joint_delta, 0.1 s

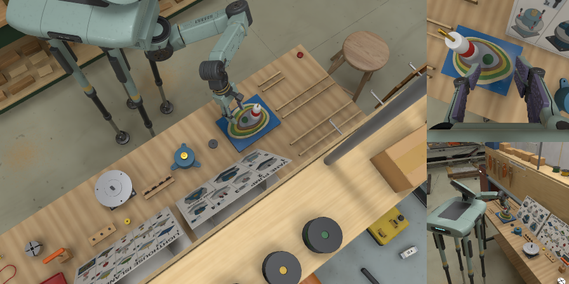R joints -26 104 60 122 89 100 -73, 604 -260 172, 44 -19 -88, -42 -91 -1, 58. Torso joints 606. Base. Camera 594 -808 1412, -4 31 -95, 98 17 1

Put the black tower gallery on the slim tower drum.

R575503542466446509476500 B500500500
